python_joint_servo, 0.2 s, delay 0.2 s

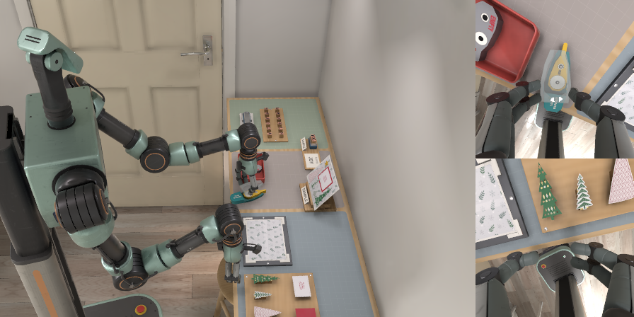R joints 8 -7 111 -8 -113 113, 459 -211 841, 10 -1 -100, -44 -90 -4, 43, tips 0 -30 129, 12 29 130, -12 30 130. L joints 38 -12 63 -10 -102 106, 603 135 833, 0 0 -100, 18 -98 0, 39, tips 0 29 145, 12 -27 146, -12 -27 146. Torso joints 712. Base. Camera 176 -1094 2111, 23 72 -66, 96 -29 1
right.servo_j([0.134, -0.124, 1.940, -0.144, -1.969, 1.974])
right.gripper.move(0.043)
right.move_thumb(0.000, -0.030, 0.129)
right.move_index(0.012, 0.029, 0.130)
right.move_middle(-0.012, 0.030, 0.130)
left.servo_j([0.667, -0.211, 1.100, -0.171, -1.773, 1.844])
left.gripper.move(0.039)
left.move_thumb(0.000, 0.029, 0.145)
left.move_index(0.012, -0.027, 0.146)
left.move_middle(-0.012, -0.027, 0.146)
torso.move(0.712)
base.move(0.000, 0.000, 0.000)

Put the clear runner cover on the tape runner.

right.servo_j([0.134, -0.123, 1.940, -0.143, -1.969, 1.974])
right.gripper.move(0.042)
right.move_middle(-0.012, 0.029, 0.130)
left.servo_j([0.662, -0.217, 1.093, -0.176, -1.761, 1.722])
left.gripper.move(0.025)
left.move_thumb(0.000, -0.007, 0.129)
left.move_index(0.012, 0.000, 0.136)
left.move_middle(-0.012, 0.000, 0.136)
